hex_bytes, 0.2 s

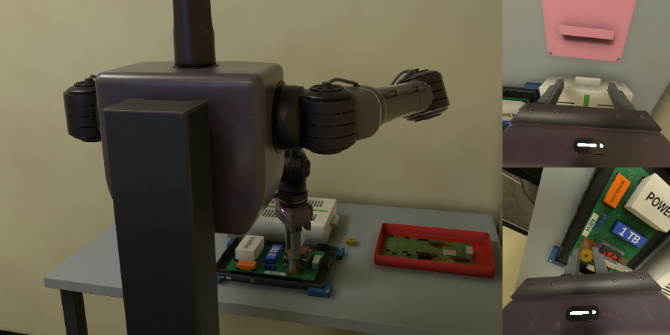R 81 589 1210, 0 100 0, -29 0 96, 23. L -79 579 1561, 0 100 0, 29 0 96, 85. Base. Camera 1503, -1 30 95, 100 3 0

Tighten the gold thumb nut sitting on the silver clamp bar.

8008008007FF7FCD6DD4580080080080080080039C800800800
